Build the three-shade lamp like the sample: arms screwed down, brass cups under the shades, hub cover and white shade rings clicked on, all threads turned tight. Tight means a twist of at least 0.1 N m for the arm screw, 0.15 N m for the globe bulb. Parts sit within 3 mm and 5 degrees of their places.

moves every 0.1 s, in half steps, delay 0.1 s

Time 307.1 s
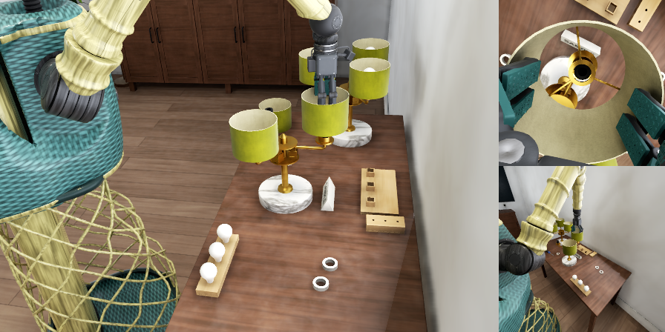C533 R546647560500600500496500400097e471511507

R502510500
R502514500
R500510500e506506496
hold
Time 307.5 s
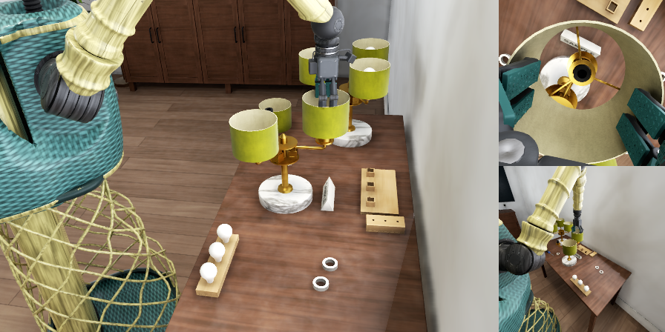C533 R546649560499600500496500400097e472512507

hold
hold
R500504502
R500510502
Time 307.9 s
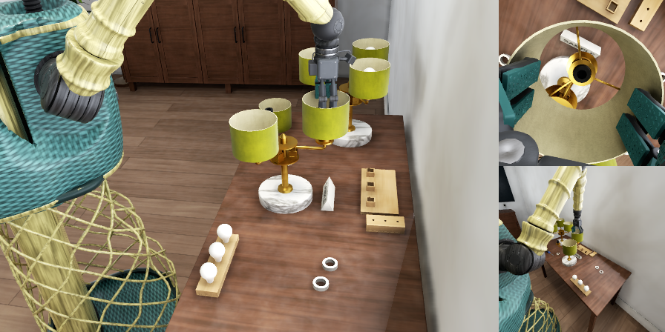C533 R546649560499600500496500400097e473513507

R500516500
R500520500
R500518502
R498514502
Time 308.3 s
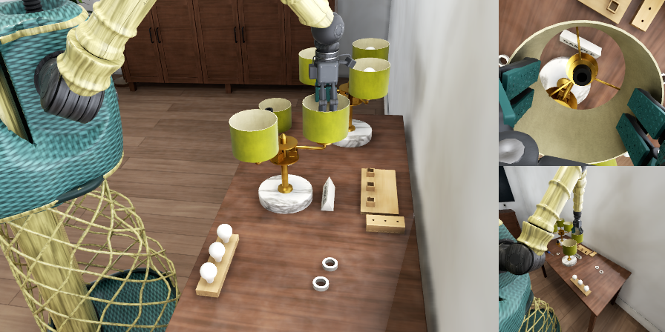C533 R546653560499600500496500400098e474514508

R498514500
hold
hold
hold
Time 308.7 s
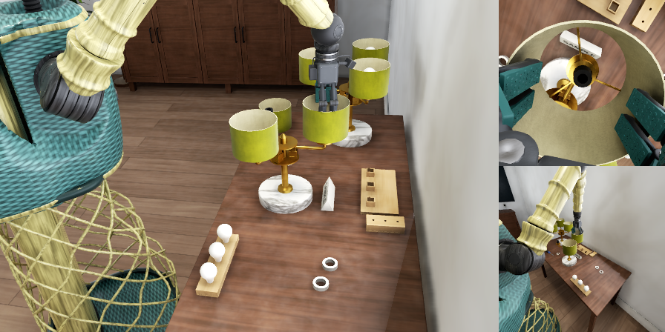C533 R546653560500600500496500400098e475514508

R498502500
R498496500
R498494500
hold
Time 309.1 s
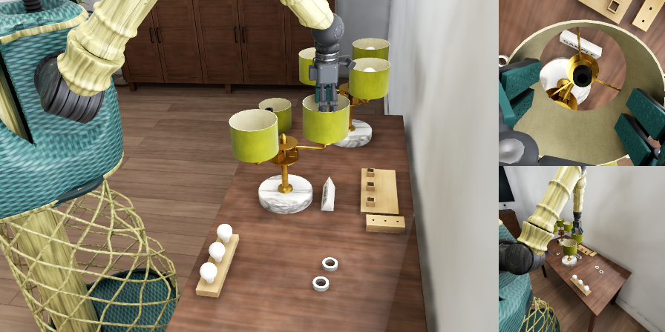C533 R546653560499600500496500400097e474514508

hold
R500498502
hold
hold
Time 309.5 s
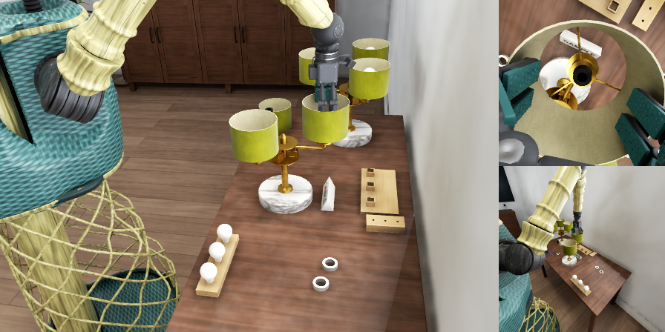C533 R546653560499600500496500400097e474514508

R500498502500500502500
hold
R502500500
R500500500
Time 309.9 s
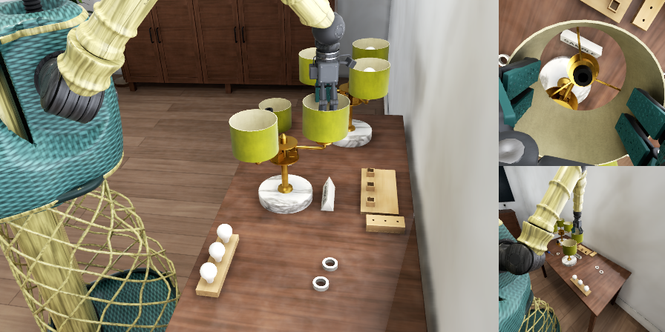C533 R546652560498600500496500400097e474514508

hold
hold
R500504500
R500508500
R500512500
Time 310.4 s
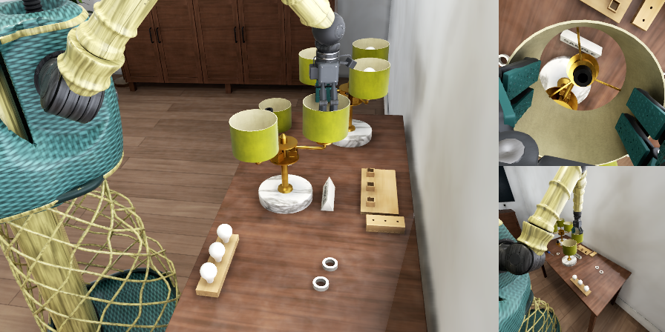C533 R546653560498600500496500400097e475515508

R500512500
hold
hold
R500500502500500500490
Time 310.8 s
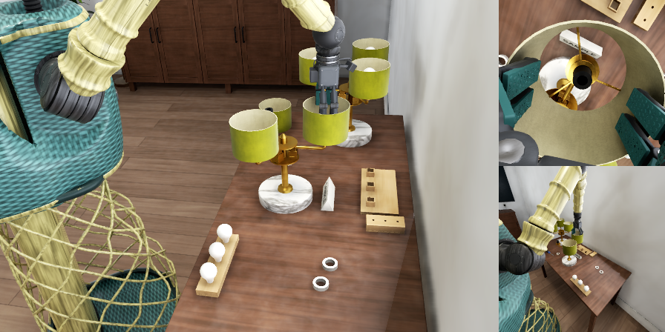C533 R547655560498600500496500400097e476516509

R500500502500500500490
R498502502500500500490
R498502500500500500480
hold
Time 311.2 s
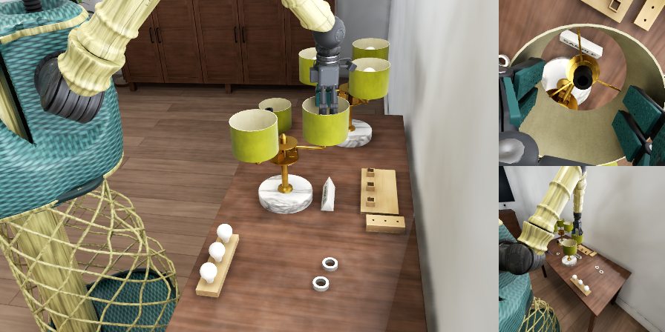C533 R546655560498600500496500400089e476516509

hold
R500496500
R500484502
R498466504500502500500
